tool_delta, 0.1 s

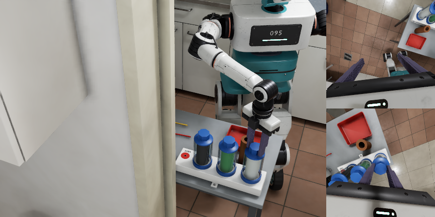R 305 1050 1020, 0 100 0, 59 0 -80, 45. L 675 847 1235, 0 100 0, -100 0 -3, 128. Base. Camera 1248, -2 64 77, 100 3 0

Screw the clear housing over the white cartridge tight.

R500500500500500549486 L500500500 B500500500
